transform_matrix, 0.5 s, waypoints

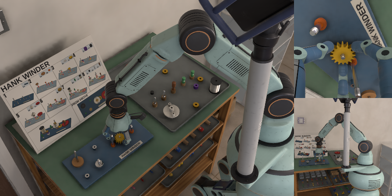R 328 395 36, 0 0 -100, -44 90 0, 39, tips 0 -26 146, 22 12 146, -27 16 146. Base. Camera -310 821 1162, 49 -43 -76, -66 -75 0
matrix: -0.896 -0.443 -0.005 0.328 -0.443 0.896 -0.004 0.395 0.006 -0.002 -1.000 0.036; gripper: 0.039; thumb: 0.000 -0.026 0.146; index: 0.022 0.012 0.146; middle: -0.027 0.016 0.146
base: 0.000 0.000 0.000

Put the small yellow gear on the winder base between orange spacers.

matrix: -0.897 -0.441 -0.005 0.328 -0.441 0.897 -0.004 0.395 0.006 -0.002 -1.000 0.035; gripper: 0.041; thumb: 0.000 -0.028 0.146; index: 0.023 0.013 0.146; middle: -0.029 0.017 0.146
